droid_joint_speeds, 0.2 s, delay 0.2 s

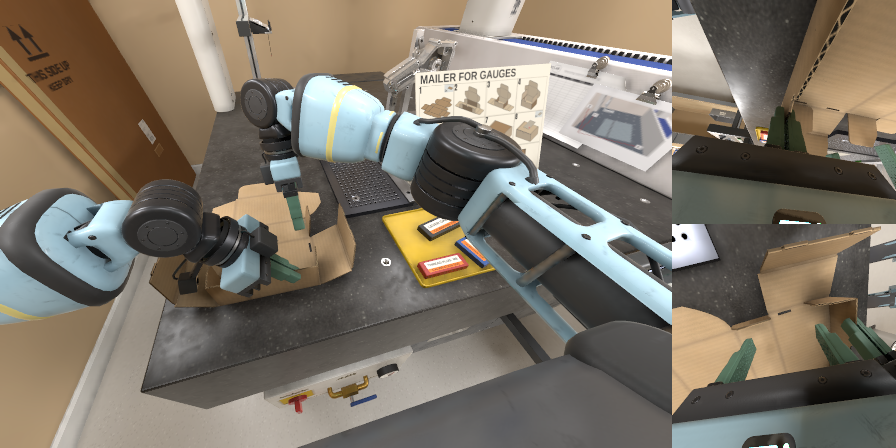R joints 123 1 -85 51 100 -108 -37, 566 -26 74, -28 -5 -96, -96 2 28, 84. L joints 112 35 -82 116 92 -61 -12, 438 2 48, 0 -58 -81, 100 -1 0, 2. Torso joints 360. Base. Head -14 46. Camera 208 -20 399, 68 -17 -72, -25 -97 0

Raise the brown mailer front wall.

[-0.19, 0.17, 0.02, 0.24, -0.11, 0.26, 0.05, 0.00, 0.00, 0.01, 0.00, 0.01, 0.00, 0.00, 0.00, 1.00, 0.000, 0.000, 0.000, 0.00, 0.00, 0.00]
